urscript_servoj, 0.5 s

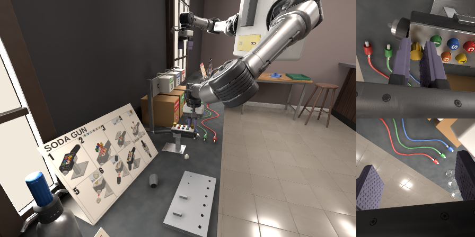R joints 25 93 -17 134 -83 91 16, 327 -402 510, 4 3 -100, 47 -88 -1, 94. L joints 57 31 -103 111 52 -75 -24, 354 94 168, 0 0 -100, 93 -37 0, 16. Torso joints 636. Base. Camera 517 824 549, -11 -90 -42, -99 11 1
servoj([0.4372, 1.6205, -0.2921, 2.3452, -1.4413, 1.5911, 0.2719]) # right
rq_move(0) # right
servoj([0.9965, 0.5437, -1.7917, 1.9334, 0.9006, -1.3026, -0.4117]) # left
rq_move(212) # left
set_torso([0.636])
set_base([0.000, 0.000, 0.0000])

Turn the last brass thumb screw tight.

servoj([0.4372, 1.6215, -0.2925, 2.3455, -1.4406, 1.5902, 0.2718]) # right
servoj([1.1704, 0.4934, -2.0079, 1.9354, 0.9672, -1.1601, -1.3728]) # left
rq_move(230) # left
set_base([0.000, 0.000, 0.0003])
